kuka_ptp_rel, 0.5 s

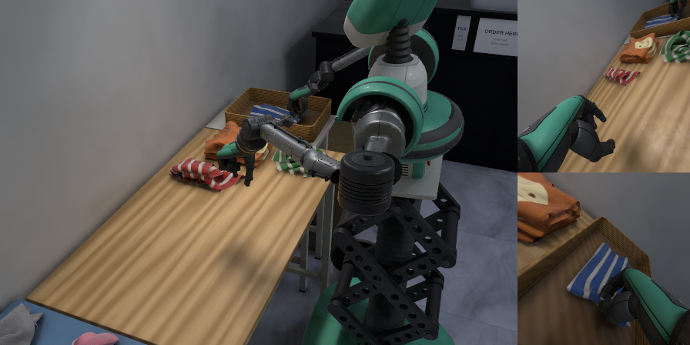R joints 44 92 -72 101 65 -22 29, 433 -479 41, 0 0 -100, 100 -3 0, 0, tips 13 44 122, 19 60 125, 5 59 125, -13 55 122, -27 56 109. L joints 63 103 -59 140 88 -48 11, 364 261 232, 0 0 -100, -86 51 0, 22, tips 15 -21 124, 15 -72 126, 6 -44 74, -10 -40 66, -22 -39 60. Torso joints 280. Base. Camera -95 1291 978, 31 -78 -55, -94 -35 -3

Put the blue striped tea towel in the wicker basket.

R: PTP_REL {A1 -1.24, A2 0.85, A3 -1.43, A4 0.79, A5 -3.30, A6 2.40, A7 3.28}
L: GRIP(21.9)
